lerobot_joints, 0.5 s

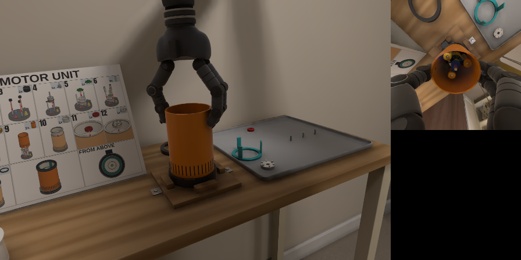R joints 96 23 -120 123 -64 -10 -18, 549 -51 161, -1 -1 -100, -91 -42 1, 89, tips 0 -57 176, 15 54 178, -15 54 178. Torso joints 932. Base. Camera 163 308 307, 68 -66 -32, -71 -70 -7
{"j1.pos": 95.7, "j2.pos": 23.0, "j3.pos": -119.7, "j4.pos": 123.1, "j5.pos": -64.3, "j6.pos": -9.8, "j7.pos": -18.5, "grip.pos": 58, "thumb_x.pos": 0.0, "thumb_y.pos": -57.5, "thumb_z.pos": 176.0, "index_x.pos": 15.2, "index_y.pos": 54.1, "index_z.pos": 177.7, "middle_x.pos": -15.2, "middle_y.pos": 53.8, "middle_z.pos": 177.6, "t1.pos": 932.1, "forward.pos": 0.0, "left.pos": 0.0, "turn_left.pos": 0.0}

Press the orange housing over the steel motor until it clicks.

{"j1.pos": 95.5, "j2.pos": 23.0, "j3.pos": -119.7, "j4.pos": 122.9, "j5.pos": -64.3, "j6.pos": -9.9, "j7.pos": -18.7, "grip.pos": 61, "thumb_x.pos": 0.0, "thumb_y.pos": -60.1, "thumb_z.pos": 176.2, "index_x.pos": 15.2, "index_y.pos": 56.4, "index_z.pos": 177.8, "middle_x.pos": -15.2, "middle_y.pos": 56.1, "middle_z.pos": 177.8, "t1.pos": 932.3, "forward.pos": 0.0, "left.pos": 0.0, "turn_left.pos": 0.0}
